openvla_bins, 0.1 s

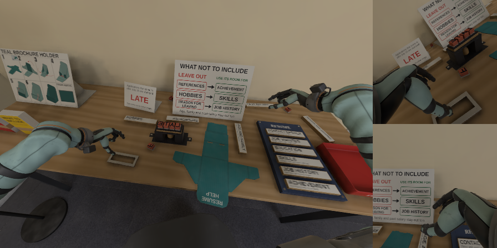R 337 -85 493, -67 25 70, 40 -68 62, 27, tips 13 12 104, 13 66 106, 5 37 62. L -276 83 505, 24 67 70, -16 74 -65, 44, tips 13 -1 104, 13 -78 106, 5 -37 62. Base. Camera 1344, 3 -66 -75

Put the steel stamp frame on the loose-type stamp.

128 128 128 128 128 128 86 128 128 128 128 128 128 128 128 128 125 137 133 129 126 131 141 128 128 128 128 128 128 128 128 128 128 128 128
